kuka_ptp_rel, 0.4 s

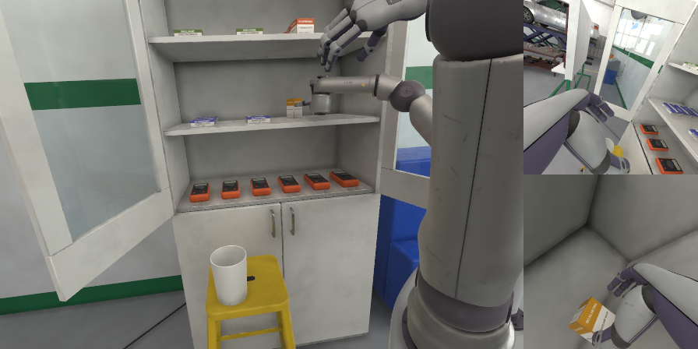R joints -14 38 54 76 -61 -8, 738 -340 1244, 98 -18 -8, -18 -98 1, 76, tips 17 6 137, 27 100 139, 5 97 138, -16 98 134. L joints -87 -7 106 -63 110 153, 277 125 1349, 71 -32 -62, -41 -91 0, 78, tips 16 -4 137, 27 -98 138, 6 -99 138, -16 -99 134. Camera -11 627 1264, 72 -64 -28, -68 -73 -5

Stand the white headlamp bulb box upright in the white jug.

R: PTP_REL {A1 2.13, A2 7.69, A3 -15.37, A4 4.28, A5 3.66, A6 -8.22}
R: GRIP(74.1)
R: SET_index({index_x -0.3, index_y 1.1, index_z 0.0})
